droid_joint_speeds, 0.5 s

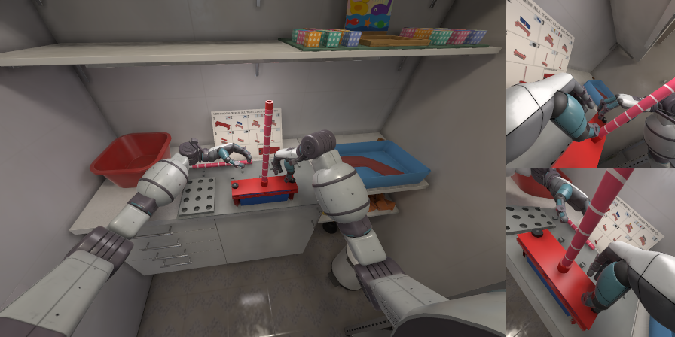R joints 30 24 -8 114 35 -93 0, 643 -217 1018, -1 1 -100, 92 39 -1, 41, tips 21 27 154, 30 89 155, 6 89 154. L joints 54 22 -43 69 119 -66 2, 710 -55 1060, -61 -76 -23, -78 63 0, 38, tips 22 -29 153, 30 -87 155, 6 -87 155. Torso joints 563. Base. Head -8 42. Camera 119 -12 1550, 73 -10 -67, -14 -99 0

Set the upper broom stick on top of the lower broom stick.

[0.06, -0.04, 0.17, 0.00, 0.17, -0.10, 0.15, 0.65, 0.000, -0.004, 0.001, 0.000, 0.000, 0.000, 0.000, 0.000, 0.000, 0.02, 0.13, -0.03, 0.15, -0.23, 0.19, 0.06, 0.68, 0.000, 0.000, 0.000, 0.000, 0.000, 0.000, 0.000, 0.000, 0.000, 0.001, 0.000, 0.000, 0.000, 0.00, 0.00]
